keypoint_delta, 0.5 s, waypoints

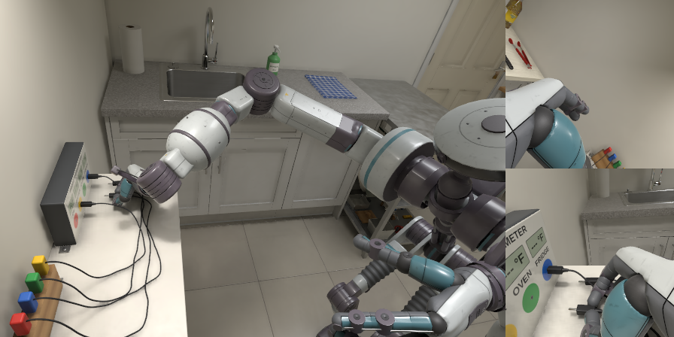R -317 690 702, -59 81 -5, -8 0 100, 0, tips 23 43 133, 27 70 136, 9 56 79. L 196 360 250, -88 21 42, 42 -5 91, 119, tips 21 14 152, 30 -130 154, 6 -130 154. Base. Camera 1612, 9 60 80, 99 -14 0

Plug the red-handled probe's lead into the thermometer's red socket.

R507447452502502498502502498t502510496i502490495m500500500 L501500500 B500500500
